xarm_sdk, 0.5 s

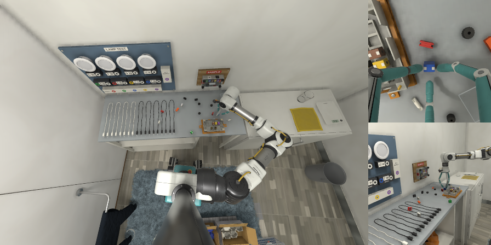R 583 -242 34, 0 0 -100, 80 -59 0, 31, tips 0 -22 199, 19 11 199, -19 11 200. Base. Camera 109 4 1040, 34 4 -94, 10 -99 0
arm.set_servo_cartesian([582.5, -241.8, 33.8, -179.7, 0.1, 53.5])
arm.set_gripper_position(151)
arm.move_thumb(0.0, -21.8, 199.4)
arm.move_index(19.2, 11.5, 199.0)
arm.move_middle(-18.8, 11.0, 199.6)
base.move(0.0, 0.0, 0.0)

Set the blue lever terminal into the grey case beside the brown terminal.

arm.set_servo_cartesian([582.9, -242.0, 22.4, -179.8, 0.0, 53.5])
arm.set_gripper_position(105)
arm.move_thumb(0.0, -19.2, 199.5)
arm.move_index(18.3, 10.3, 199.1)
arm.move_middle(-9.7, 6.1, 199.6)
base.move(0.0, -0.1, 0.0)
